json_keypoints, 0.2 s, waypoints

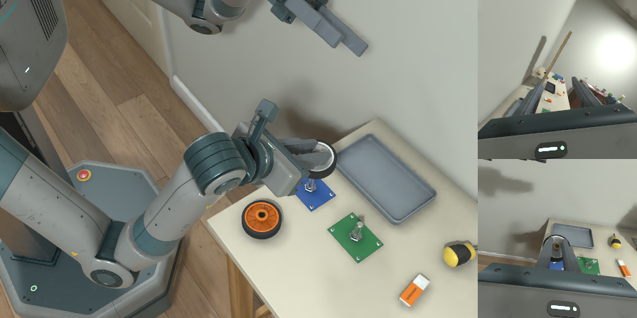R 647 -83 926, 55 61 -57, 73 -68 -3, 23. L 669 25 1087, 69 -72 -4, -54 -56 62, 75. Camera 614 -619 1619, -12 58 -81, 98 18 -1
{"right": {"points": [581.6, -156.2, 995.1, 631.5, -68.4, 926.8, 663.1, -97.9, 925.7]}, "left": {"points": [586.5, 112.0, 1092.0, 643.5, -1.2, 1116.3, 695.3, 52.0, 1056.9]}}

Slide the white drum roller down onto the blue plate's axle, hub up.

{"right": {"points": [579.6, -178.1, 999.2, 637.5, -84.7, 950.0, 653.3, -97.3, 948.8]}, "left": {"points": [582.2, 105.1, 1072.2, 640.6, -4.1, 1103.2, 682.5, 34.3, 1037.2]}}
